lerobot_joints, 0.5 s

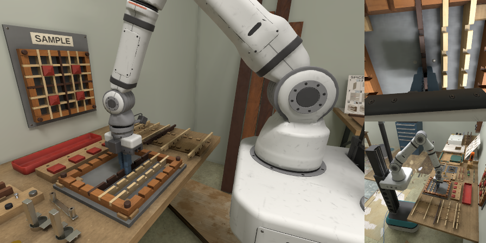R joints -5 39 120 -1 21 104, 508 38 23, 0 -1 -100, -99 14 0, 7. Torso joints 530. Base. Camera 163 481 361, 31 -90 -31, -94 -33 1
{"j1.pos": -5.0, "j2.pos": 39.3, "j3.pos": 119.9, "j4.pos": -1.0, "j5.pos": 20.6, "j6.pos": 104.1, "grip.pos": 7, "t1.pos": 529.7, "forward.pos": 0.0, "left.pos": 0.0, "turn_left.pos": 0.0}

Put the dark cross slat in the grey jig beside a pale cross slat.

{"j1.pos": -5.0, "j2.pos": 39.3, "j3.pos": 119.9, "j4.pos": -1.0, "j5.pos": 20.7, "j6.pos": 104.1, "grip.pos": 16, "t1.pos": 529.8, "forward.pos": 0.0, "left.pos": 0.0, "turn_left.pos": 0.0}
